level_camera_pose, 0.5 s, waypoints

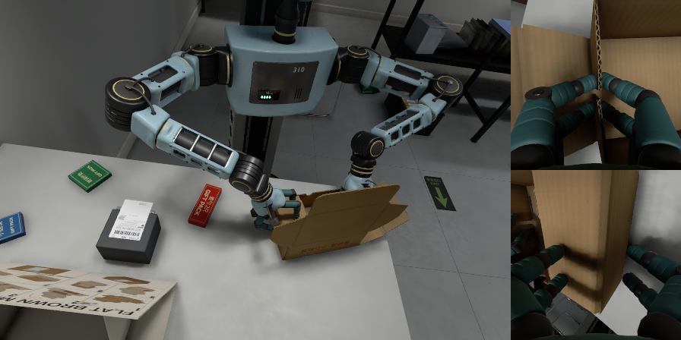R 151 700 445, 51 86 6, -82 51 -25, 65, tips 19 -40 124, 19 41 124, -19 40 123, -19 -41 123. L 369 729 483, 0 88 -47, -98 -9 -16, 0, tips 19 8 129, 19 -5 124, -19 -6 126, -19 9 127. Base. Camera 770, 8 75 66, 99 -11 0
R538675361551586506418551475065t500500500i500500500m500500500r500500500 L592682371500588453402491484000t500500500i500500500m500500500r500500500 B500500500

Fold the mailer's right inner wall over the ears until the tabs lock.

R540677362551586505417550475065t500501500r500500501 L592683371500588453402491484000t500487494i500514492m500506498r500492497
